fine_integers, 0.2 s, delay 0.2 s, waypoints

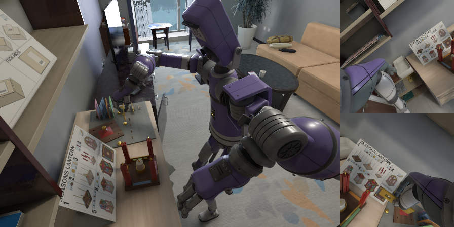R 501 -79 325, 4 2 -100, 100 6 4, 0, tips 15 40 124, 21 56 124, 4 55 126, -10 40 66. L 300 500 463, 0 0 -100, -100 0 0, 96, tips 15 12 123, 21 -106 124, 4 -106 125, -13 -107 122. Base. Camera 414 689 893, -15 -76 -63, -97 23 -4
50098,-7867,32546,21463,22725,560,0,1512,4048,12385,2070,5558,12447,421,5539,12552,-1001,4018,6609,30033,49989,46277,-22181,22193,24,9600,1504,1203,12307,2109,-10568,12423,398,-10621,12530,-1253,-10690,12154,0,0,0

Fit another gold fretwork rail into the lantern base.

52204,1982,32072,21469,22678,614,27,1537,4862,12113,2044,5114,12285,438,5254,12413,-996,3986,6642,29953,50033,46228,-22212,22224,0,9600,1504,1203,12307,2109,-10568,12423,398,-10621,12530,-1253,-10690,12154,1,34,-7
